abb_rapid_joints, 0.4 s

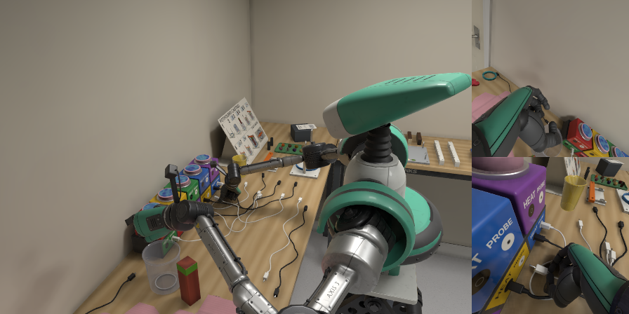R joints 57 41 -67 64 35 -70 132, 624 -366 11, 43 22 -88, -2 -97 -25, 0, tips 17 37 107, 19 52 108, 7 45 62, -10 43 56, -22 42 51. L joints 54 78 -41 121 58 -49 116, 546 240 358, 50 -73 -46, -76 -63 17, 15, tips 18 -26 107, 17 -68 107, 6 -43 74, -10 -40 67, -21 -39 60. Torso joints 346. Base. Camera 30 893 895, 34 -84 -43, -93 -36 -4
T_ROB_R: MoveAbsJ [56.9,41.0,-66.6,64.5,35.2,-70.1,131.7], vmax, fine, tool0;
T_ROB_R: g_MoveTo 0.0;
T_ROB_R: Set_thumb [16.7,37.5,106.9];
T_ROB_R: Set_index [19.0,52.4,107.9];
T_ROB_R: Set_middle [6.6,45.2,62.3];
T_ROB_R: Set_ring [-10.1,43.2,55.9];
T_ROB_R: Set_little [-21.9,42.1,51.0];
T_ROB_L: MoveAbsJ [54.2,77.6,-41.4,120.7,58.1,-49.0,115.6], vmax, fine, tool0;
T_ROB_L: g_MoveTo 14.9;
T_ROB_L: Set_thumb [17.6,-25.8,106.7];
T_ROB_L: Set_index [17.3,-68.0,107.4];
T_ROB_L: Set_middle [6.1,-43.4,74.5];
T_ROB_L: Set_ring [-9.8,-40.0,66.5];
T_ROB_L: Set_little [-21.3,-39.0,59.8];
Set_torso [346.1];
Set_base [0.0,0.0,0.0];

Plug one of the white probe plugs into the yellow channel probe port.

T_ROB_R: MoveAbsJ [61.0,35.4,-66.0,54.4,38.9,-74.5,125.3], vmax, fine, tool0;
T_ROB_R: Set_thumb [18.0,44.0,103.5];
T_ROB_R: Set_index [20.0,45.8,104.0];
T_ROB_R: Set_middle [6.6,44.5,63.1];
T_ROB_R: Set_ring [-10.2,43.4,55.7];
T_ROB_R: Set_little [-21.5,42.1,51.0];
T_ROB_L: MoveAbsJ [54.2,77.6,-41.4,120.8,58.1,-49.1,115.7], vmax, fine, tool0;
T_ROB_L: g_MoveTo 15.0;
T_ROB_L: Set_thumb [17.6,-25.7,106.7];
T_ROB_L: Set_index [17.2,-68.2,107.2];
T_ROB_L: Set_middle [6.1,-42.8,74.1];
T_ROB_L: Set_ring [-9.8,-40.0,66.8];
T_ROB_L: Set_little [-21.2,-39.7,59.4];
Set_base [-0.1,-0.1,0.0];
